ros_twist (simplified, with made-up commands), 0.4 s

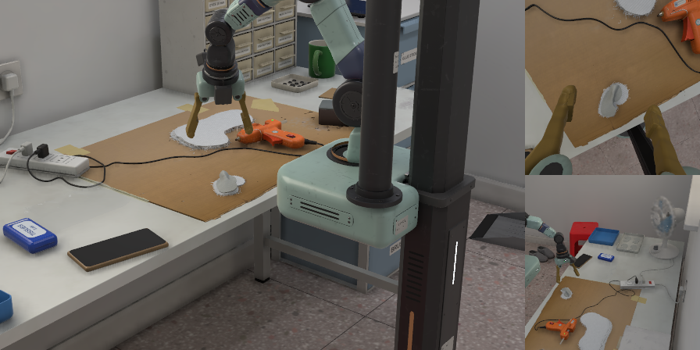R 369 30 119, 21 -18 -96, -65 -76 0, 100. Camera -730 1245 693, 58 -72 -38, -78 -63 0

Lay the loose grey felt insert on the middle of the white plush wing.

finished: true
